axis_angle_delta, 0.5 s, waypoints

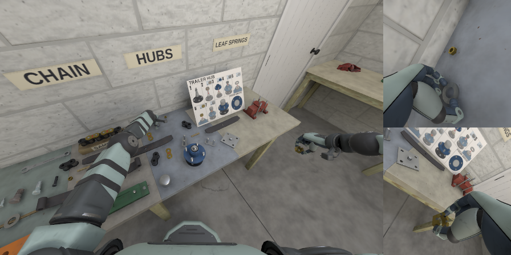R 438 -470 169, -1 0 -100, 98 18 -1, 12, tips 12 23 104, 12 57 105, 5 38 53, -8 36 47. L 727 240 0, -1 0 -100, -99 -16 1, 18, tips 14 -18 91, 14 -61 92, 5 -37 57, -8 -35 51. Base. Camera 134 -1 647, 66 1 -75, 1 -100 0

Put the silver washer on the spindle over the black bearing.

right position: 0.0 0.0 0.0; gripper: 0.0; thumb: 0.1 1.4 -0.4; index: 0.2 -1.4 -0.4; middle: 0.0 0.0 0.0; ring: 0.0 0.0 0.0
left position: -0.1 -0.1 1.8; rotation: 0.02 -1.00 0.06 0.1; gripper: 0.3; thumb: 0.0 -0.8 -0.2; index: 0.1 0.8 -0.3; middle: 0.0 -0.1 -0.3; ring: 0.0 -0.1 -0.3
base: 0.0 0.0 0.0
